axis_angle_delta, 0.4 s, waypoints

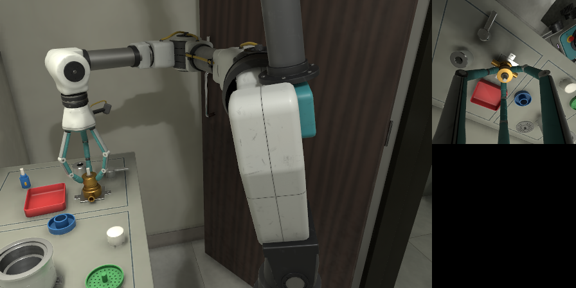R 521 -248 62, 0 0 -100, -41 91 0, 32, tips 0 -20 199, 20 12 200, -21 11 199. Base. Camera 88 512 548, 10 -89 -44, -99 -12 0

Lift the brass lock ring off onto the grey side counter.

position: 0.1 0.2 0.3; rotation: 0.00 0.00 1.00 51.6; gripper: 1.7; thumb: 0.0 1.5 -0.5; index: -2.2 -1.4 -0.9; middle: 2.4 -1.0 -0.8
